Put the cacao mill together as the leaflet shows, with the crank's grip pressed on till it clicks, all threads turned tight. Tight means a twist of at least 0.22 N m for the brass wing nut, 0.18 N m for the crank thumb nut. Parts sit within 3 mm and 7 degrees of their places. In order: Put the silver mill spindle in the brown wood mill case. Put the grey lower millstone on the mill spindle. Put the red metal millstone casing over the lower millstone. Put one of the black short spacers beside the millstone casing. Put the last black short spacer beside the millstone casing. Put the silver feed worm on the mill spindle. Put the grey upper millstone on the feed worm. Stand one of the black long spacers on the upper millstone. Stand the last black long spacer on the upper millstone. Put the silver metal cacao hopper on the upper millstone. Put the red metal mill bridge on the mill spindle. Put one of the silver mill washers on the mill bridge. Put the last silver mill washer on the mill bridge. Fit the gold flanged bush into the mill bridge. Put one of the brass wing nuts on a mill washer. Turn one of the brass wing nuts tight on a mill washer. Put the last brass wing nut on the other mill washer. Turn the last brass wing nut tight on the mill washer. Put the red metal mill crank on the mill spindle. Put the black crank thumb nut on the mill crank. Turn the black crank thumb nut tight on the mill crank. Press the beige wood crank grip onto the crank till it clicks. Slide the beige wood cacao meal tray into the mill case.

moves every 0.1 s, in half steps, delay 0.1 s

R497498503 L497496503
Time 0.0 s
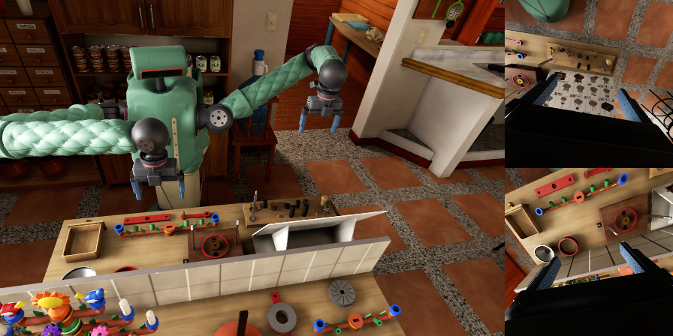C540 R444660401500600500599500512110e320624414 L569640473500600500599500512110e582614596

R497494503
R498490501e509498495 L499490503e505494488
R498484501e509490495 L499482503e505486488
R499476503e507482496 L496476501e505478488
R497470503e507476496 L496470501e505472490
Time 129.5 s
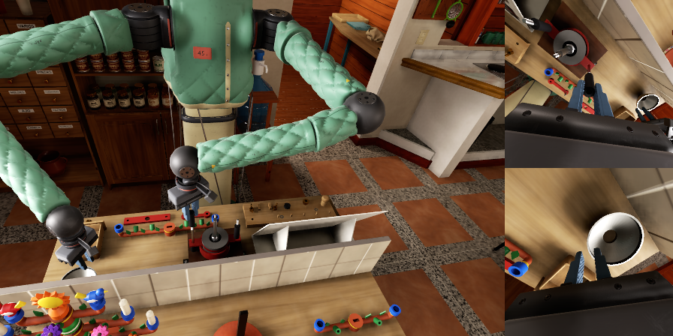C540 R381724382500600500468500405020e304591448 L465679400500600500425500434018e583594434

L501510504
L503508501
L503508501
L501508502
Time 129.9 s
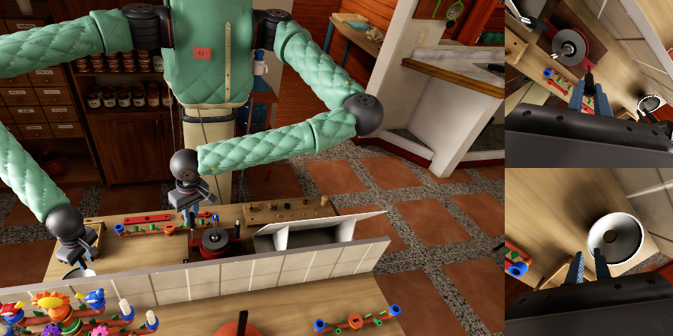C540 R381724382500600500468500405020e304591448 L465682400500600500425500434018e583596434

L501510504
L501510504
L503510503
hold
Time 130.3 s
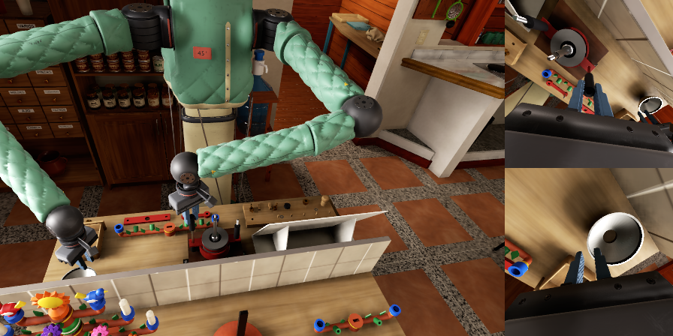C540 R381724382500600500468500405020e304591448 L465685400500600500425500434018e583597434

L501500502
L501498502
hold
hold
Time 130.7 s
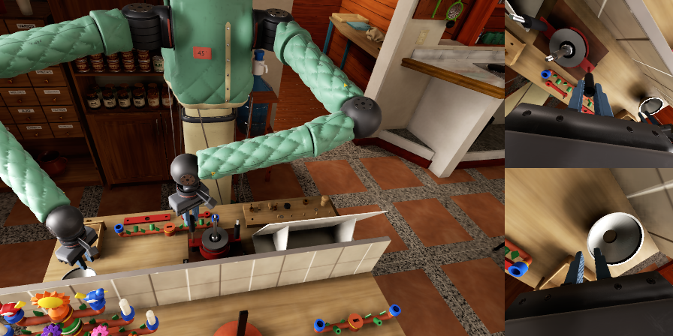C540 R381724382500600500468500405020e304591448 L465685400500600500425500434018e583597434

L501524504e486514496
L501552504
L501568504
L503564501
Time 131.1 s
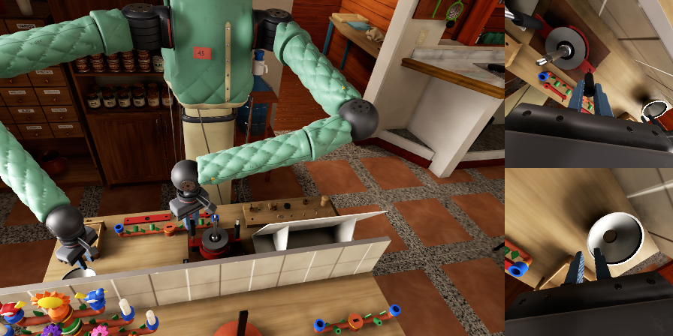C540 R381724382500600500468500405020e304592448 L465693401500600500425500434018e582600434

L503550503
L503534503
hold
L501502504
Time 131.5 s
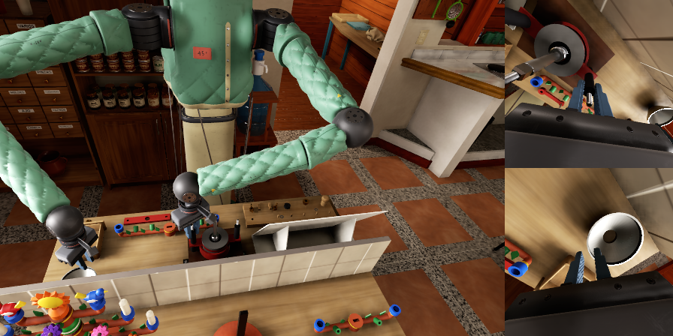C540 R381724382500600500468500405020e304591448 L465702400500600500425500434018e580607435

hold
hold
R501516504 L501496502500500500513
R502532506
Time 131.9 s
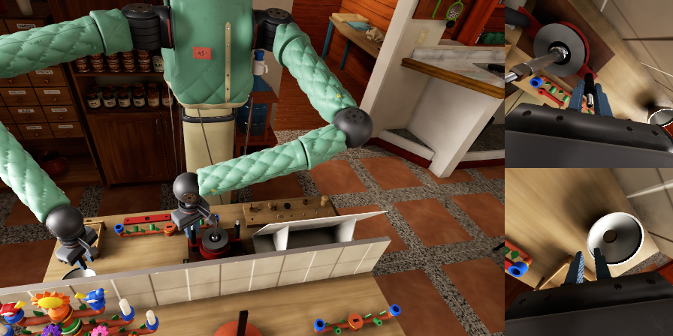C540 R381725382500600500468500405020e305592447 L465702401500600500425500434018e580607435

R502532506
R503522503
hold
hold
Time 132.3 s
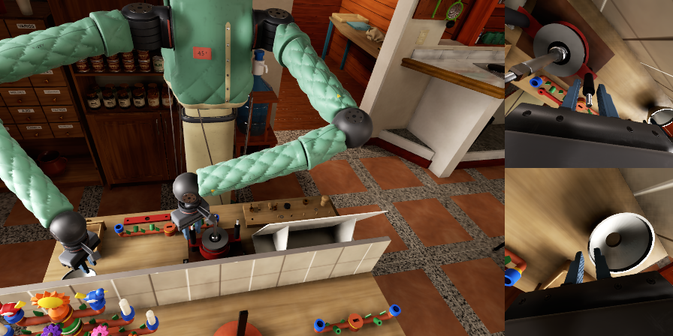C540 R382731383500600500468500405020e306595446 L465702400500600500425500434031e580607435

hold
R501496504500500500480
R501498502
hold
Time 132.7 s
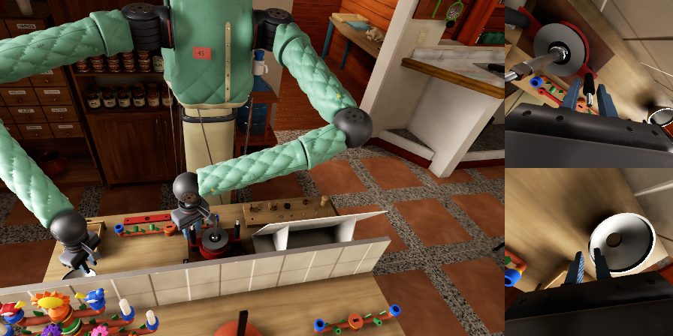C540 R382731383500600500468500405005e306595446 L465702400500600500425500434031e580607435

hold
hold
hold
R501474504 L501478504
R503450503e499482498 L501458504
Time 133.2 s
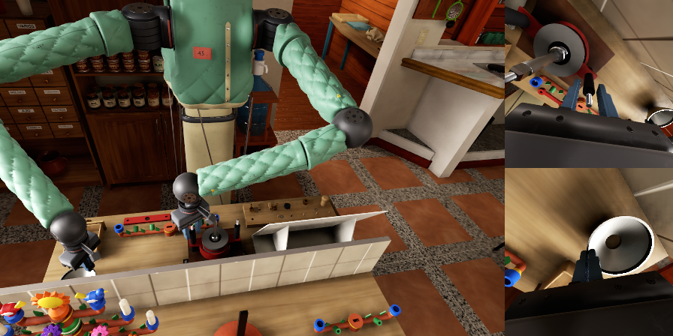C540 R382731383500600500468500405003e306594446 L465702400500600500425500434031e580606435

R519430507 L503438501
R538422513 L506430504e500466494
R560416523 L516426512500494500500e515464500
R580408527 L533424519500488500500e530462507
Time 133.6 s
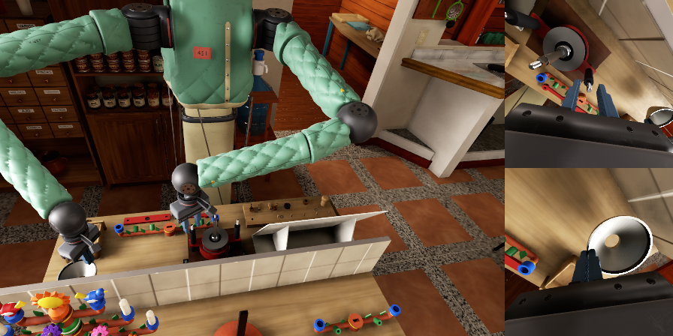C540 R386717384500600500468500405003e304588448 L465690401500600500425500434031e584598434

R599410533 L554430531500482500500e548466518
R613416537 L571438538500476500497e566468529
R622426541 L587460548500470500500
R629430541e559486435 L599482554502464499500
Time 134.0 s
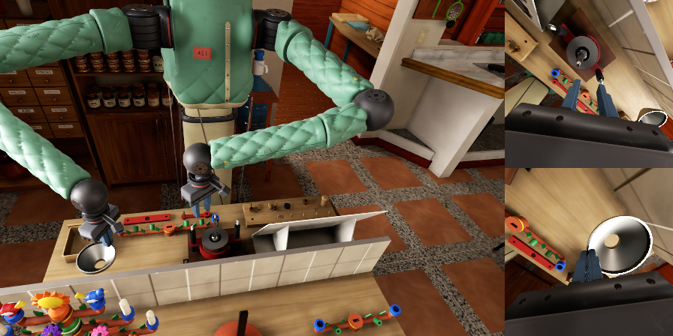C540 R407700391500600500468500405003e309585441 L477677407500600499436499424029e598591441

R627436543e570486429 L609504560502460499500
R625436542e574488430 L612514561500460500500
R625438544e584486427 L616528566500460500500
R627438543e594488426 L615536564500458500500
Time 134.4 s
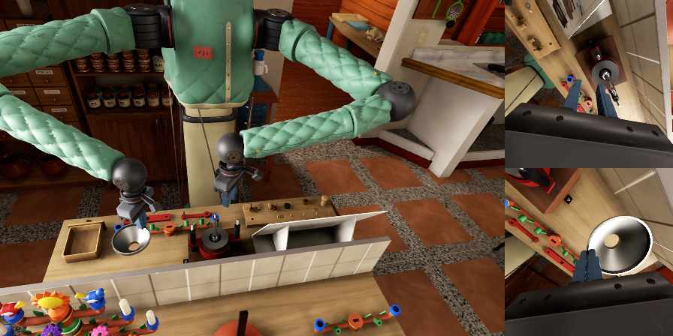C540 R433687399500600500468500405003e323581427 L499678419500600499460499409028e619593457

R627438541e596484427 L615542564500458500500
R624440540e602486432 L614542562502460499500
R629436543e615484432 L617546565502458499500
R625438542e615482438 L614544562500460500500
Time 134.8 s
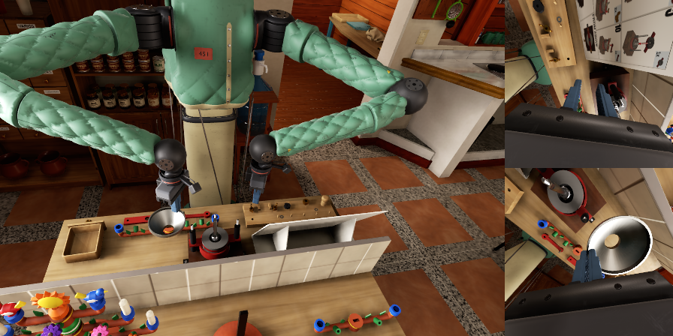C540 R459674407500600500468500405003e343577414 L523687431500600500488500401028e638596479

R615444539e607486447 L617546565500458500500
R596454532e598486458 L615544564500458500500
R569474526 L612544563500458500500
R550486518 L612544563499458498500
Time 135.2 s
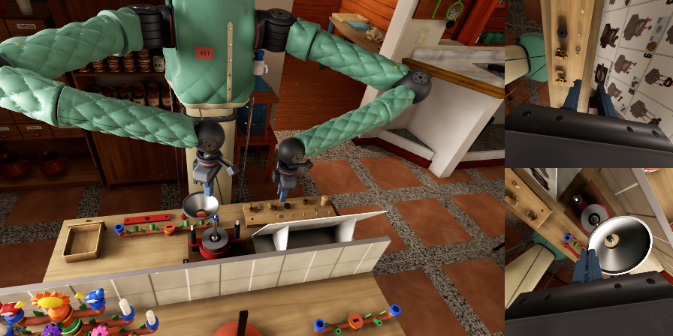C540 R482664415499600500468500405003e363573405 L548697444499600500519500402028e653599506

R527498512 L608542562501460497500
R514502506 L610544561502460499500e532492612
R505506503 L609552560500460500500e526490607
R498508501 L602560556499462498500e518494589
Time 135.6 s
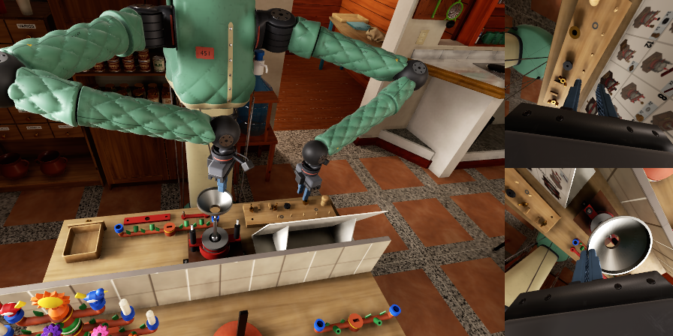C540 R488664417500600500468500405003e368574403 L571707457499600500546501411028e660597532

R496506501 L584566547499470498500e509504560
L557568532500480500500e502512527
L538570521500486500500e498516501
L528568516500488500500
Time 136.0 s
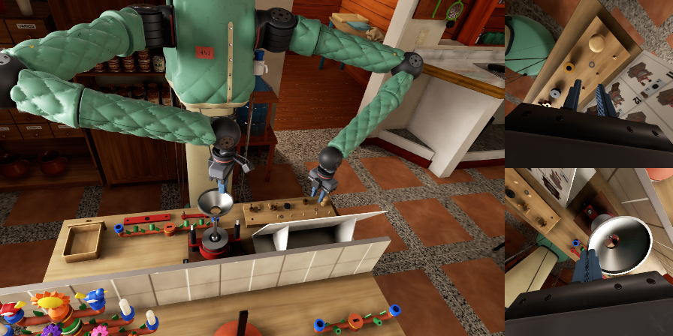C540 R488665417500600500468500405003e368575403 L587721466499600500563500422028e661598542

L514556510
L502538506
L499524503499500498500
L497518503
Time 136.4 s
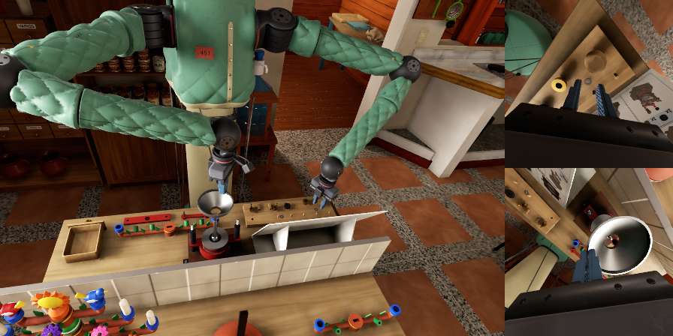C540 R488665416500600500468500405003e368575403 L590732467499600500566501425028e661602540

L496508501
hold
hold
hold
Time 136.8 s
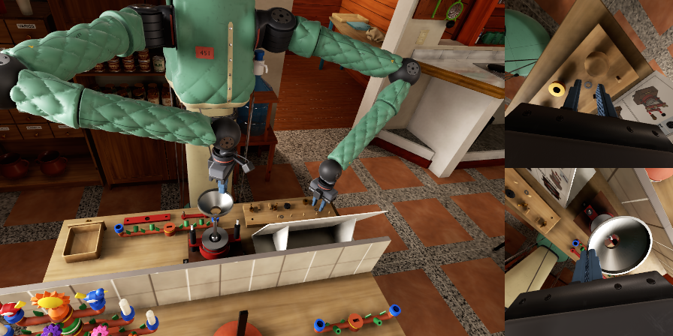C540 R488665416500600500468500405003e368575403 L590734467500600500566500425028e660603539

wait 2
R494498502 L496498499
R492498502 L494498500
R494498502
hold
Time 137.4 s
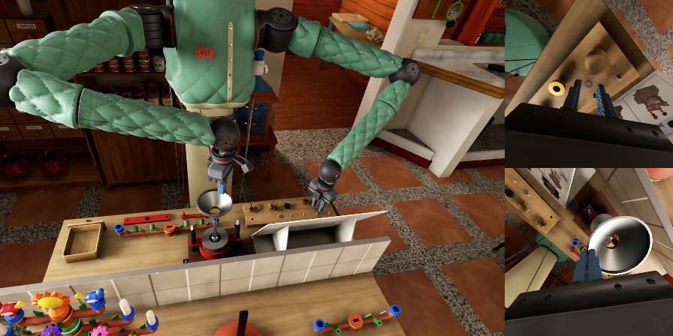C540 R488666416500600500468500405003e367575403 L590734467500600500566500425028e660603538

L499496503
hold
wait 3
R497518499
R499540496
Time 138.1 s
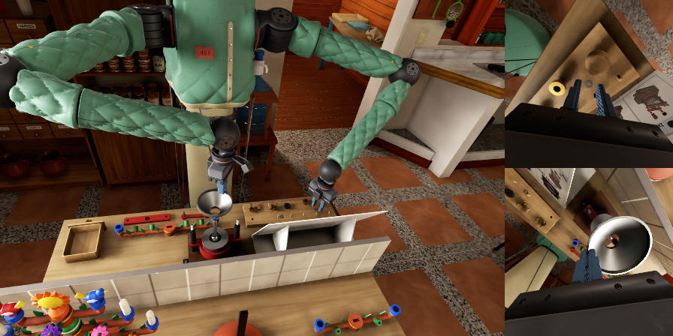C540 R488666416500600500468500405003e367575403 L590734467500600500566500425028e660603539

R499558498
R498560501e515538495
R496562501e518540496
R497564503e518540496
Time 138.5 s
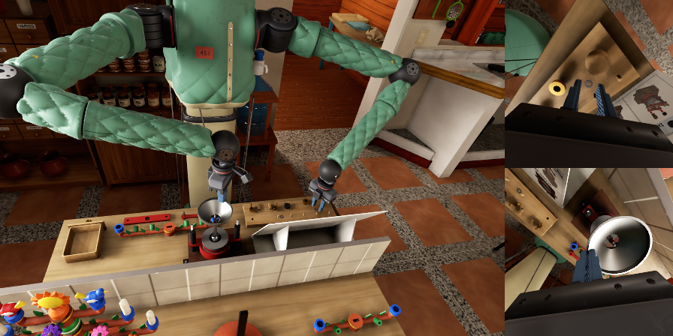C540 R488678416500600500468500405003e369583403 L590734467500600500566500425028e660603539

R499564503e518540496
R497562503e520542498
R497556503e516540499
R496544501e515532500
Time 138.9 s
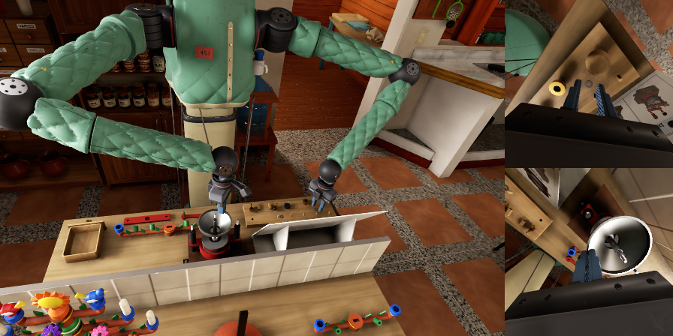C540 R488692416500600500468500405003e372591403 L590734467500600500566500425028e660603539

R498524501
hold
hold
hold
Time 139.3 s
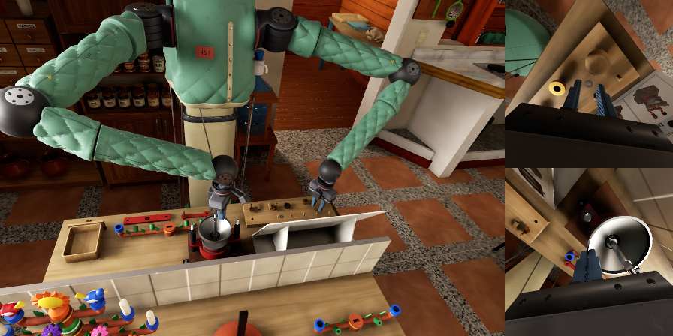C540 R488697416500600500468500405003e372593403 L590734467500600500566500425028e660603538

hold
R496498501
R496502501
R496506501
R499508503
R499508503
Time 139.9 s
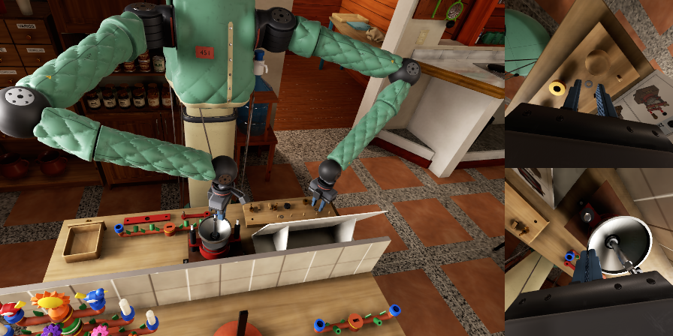C540 R488698416500600500468500405003e372594403 L590734467500600500566500425028e660603538

R499508503
R498508501
hold
R496500501
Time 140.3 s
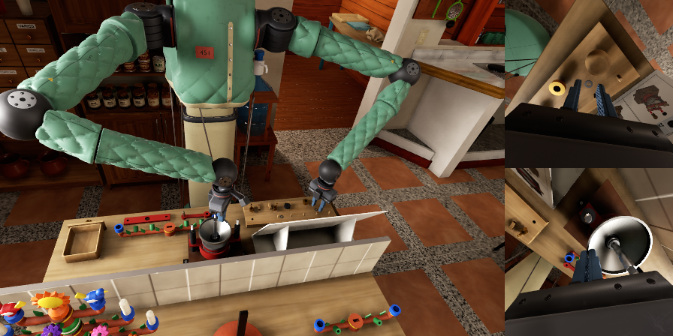C540 R488700416500600500468500405003e373595403 L590734467500600500566500425028e660603538

hold
hold
R498498501
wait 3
R496498501500500500511
hold
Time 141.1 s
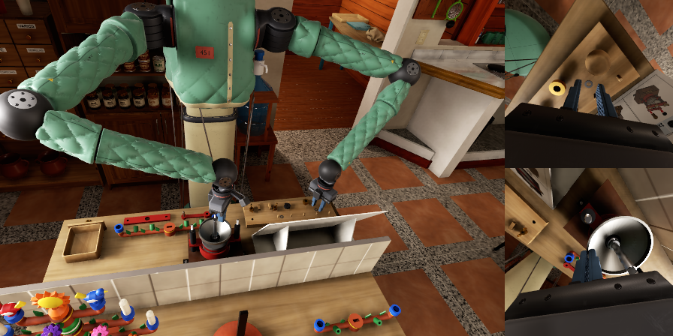C540 R488700416500600500468500405003e373595403 L590734467500600500566500425028e660603538

hold
R499498503
R499490503
R499472503
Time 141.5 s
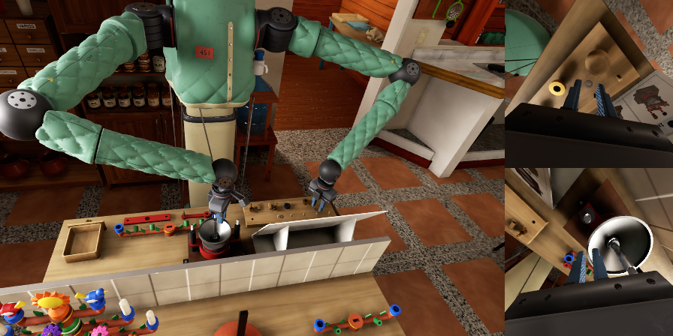C540 R488700416500600500468500405014e373595403 L590734467500600500566500425028e660603538

R495454504
R487444506500498500500
R472452511500496500500
R449474518500490500500e457482511
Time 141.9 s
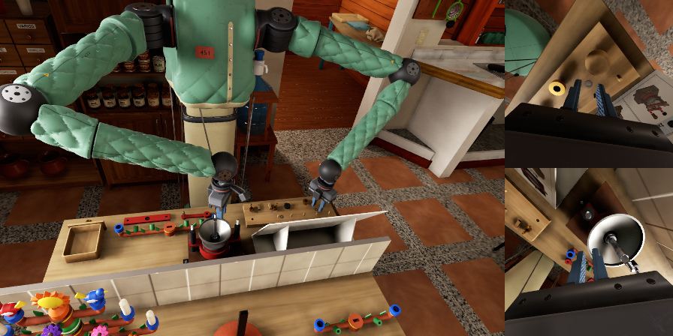C540 R487691416500600500469500405014e368589404 L590734467500600500566500425028e660603538

R428500529500486500538e445488518
R410510535500484500500
R401518538500482500500
R388534542500480500500
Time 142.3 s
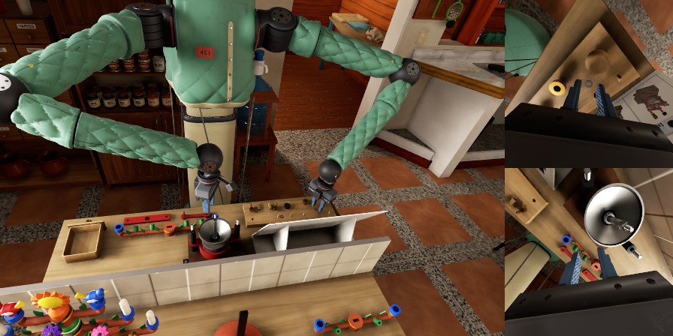C540 R472691422500600500478500402052e353588409 L590734467500600500566500425028e660603538

R384546545500478500500e410514548
R377550548500476500500e404510556
R379544547500476500500e406502560
R379542547500478500500e406506568
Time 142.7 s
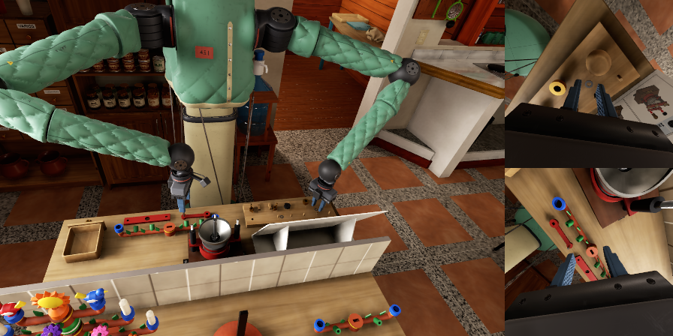C540 R448700431500600500495500400052e332590421 L590734467500600500566500425028e660603538

R381546547500478500500e409504571
R382554546501478502500
R394558542501480502500
R418564533500484500500e440540568
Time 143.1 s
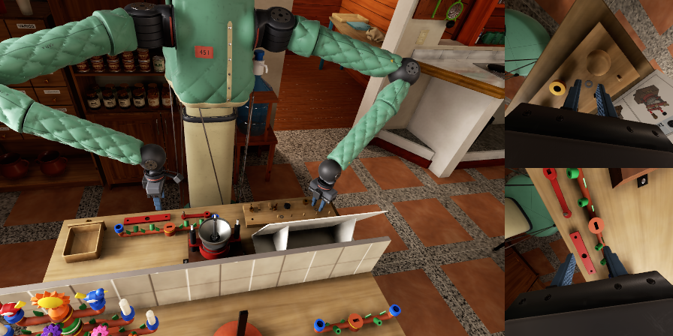C540 R424711440500600500510500401052e314591437 L590734467500600500566500425028e660603538

R438570524500488500500e451560564
R454574519500492500500e465568555
R468570512500494500500e482560537
R483554507
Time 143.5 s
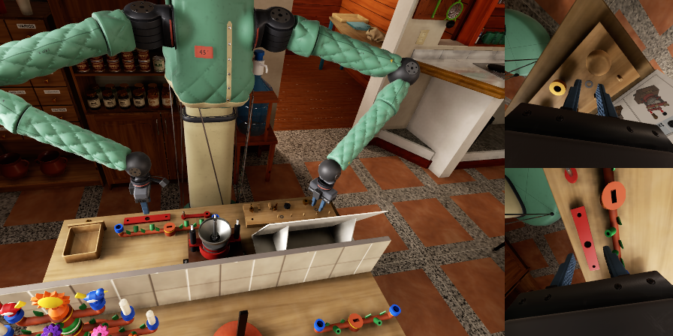C540 R412725445500600500518500402052e305604449 L590734467500600500566500425028e660603538

R494538502
R498528501
R499522503
hold
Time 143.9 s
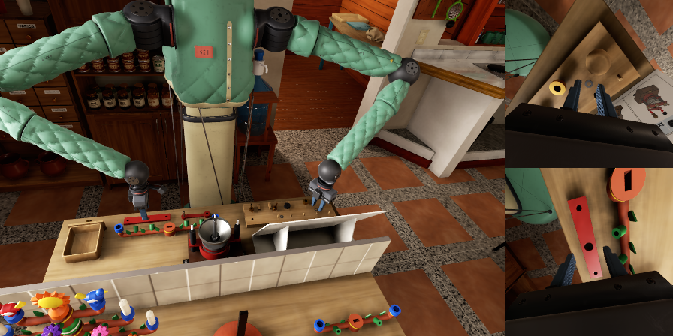C540 R410734445500600500519500402052e307608449 L590734467500600500566500425028e660603538

R499502503
hold
hold
hold
R500498500
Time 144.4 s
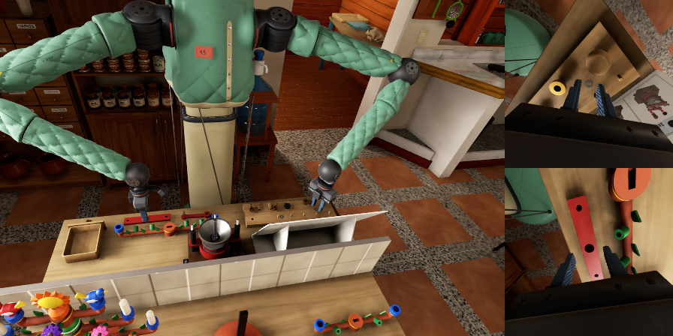C540 R410735445500600500519500402052e307608449 L590734467500600500566500425028e660603538

R502498499
hold
hold
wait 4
R499518503
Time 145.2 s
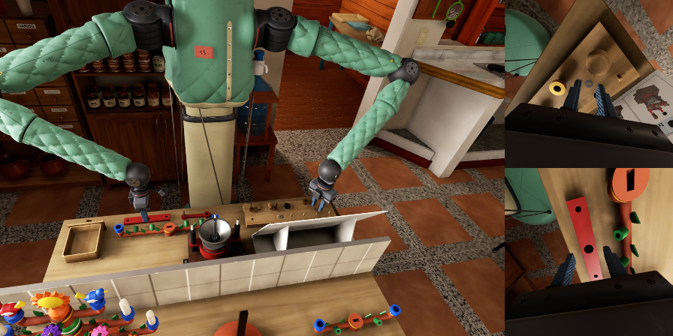C540 R411735445500600500519500402052e307608449 L590734467500600500566500425028e660603538

R499538503
R497540503
R497526503
hold
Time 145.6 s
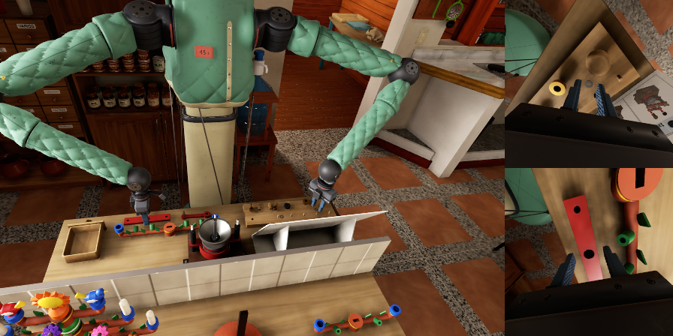C540 R410741445500600500519500402052e309612448 L590734467500600500566500425028e660603538

R501502502
hold
R499498503500500500469
hold
hold
